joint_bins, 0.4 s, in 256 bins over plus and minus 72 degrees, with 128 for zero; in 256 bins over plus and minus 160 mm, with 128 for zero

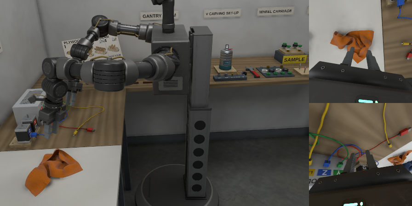R joints 103 3 -119 85 -35 7 -56, 592 67 926, 18 44 -88, -81 57 12, 31. L joints 119 61 -117 100 -75 3 109, 539 479 1002, 25 2 -97, -31 -94 -10, 37. Torso joints 715. Base. Camera 88 1452 1628, 3 -89 -45, -100 -2 -3

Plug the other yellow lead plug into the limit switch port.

122 117 127 125 146 126 104 72 128 128 128 128 128 128 128 85 129 128 128 128
